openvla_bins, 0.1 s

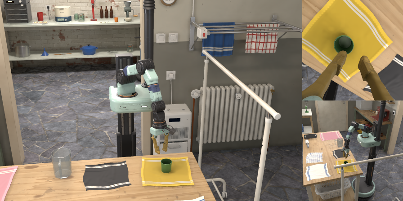R 50 242 1718, 7 96 28, -84 21 -50, 26. Camera 1019, 0 -92 -39

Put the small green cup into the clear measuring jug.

128 129 128 128 128 128 67
